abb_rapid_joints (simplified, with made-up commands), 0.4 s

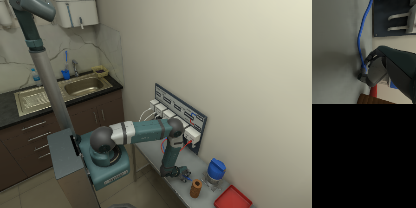R joints 15 88 102 -64 -52, 529 -143 801, 30 -57 -76, 91 41 5, 2, tips 17 34 106, 19 58 107, 7 43 72. Torso joints 859. Base. Camera -49 -564 1933, 45 67 -59, 84 -55 3
MoveAbsJ [14.9,87.6,101.9,-64.3,-52.0], v10, fine, tool0;
g_MoveTo 2.4;
Set_thumb [17.0,33.5,105.5];
Set_index [19.0,58.5,107.1];
Set_middle [6.7,43.4,71.7];
Set_torso [859.1];
Set_base [0.0,0.0,0.0];

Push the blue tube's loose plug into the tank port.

MoveAbsJ [14.1,77.0,114.4,-63.8,-56.6], v200, fine, tool0;
g_MoveTo 0.3;
Set_thumb [18.4,37.4,104.2];
Set_index [19.4,53.9,105.8];
Set_middle [6.7,43.4,67.0];
Set_base [0.1,0.0,0.0];
